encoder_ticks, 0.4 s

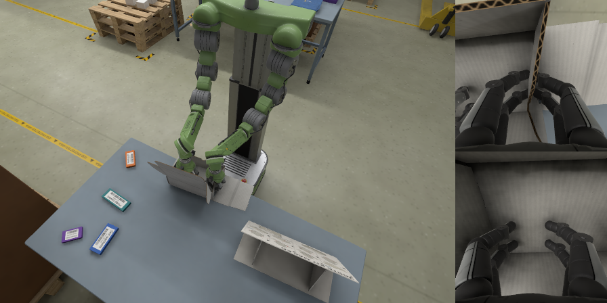R joints -16 9 44 42 33 -107 -46, 581 -55 821, 13 2 -99, -11 99 0, 47, tips 19 -32 147, 18 31 147, -18 32 146, -18 -32 147. L joints -12 6 44 48 41 -121 -38, 545 100 820, 0 1 -100, 2 100 1, 0, tips 18 5 146, 18 -8 146, -18 -5 145, -18 9 146. Torso joints 728. Base. Camera 1080 416 1959, -54 -25 -80, -46 89 2
1861,2151,2553,2524,2420,834,1527,47,19,-32,147,18,31,147,-18,32,146,-18,-32,147,1911,2114,2549,2591,2513,676,1613,0,18,5,146,18,-8,146,-18,-5,145,-18,9,146,728,0,0,2048

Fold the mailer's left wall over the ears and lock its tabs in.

1860,2151,2531,2525,2401,868,1512,51,17,-32,147,18,35,149,-18,32,147,-18,-31,147,1914,2116,2549,2587,2519,672,1607,2,17,8,146,18,-12,147,-18,-8,145,-18,10,147,727,0,0,2048
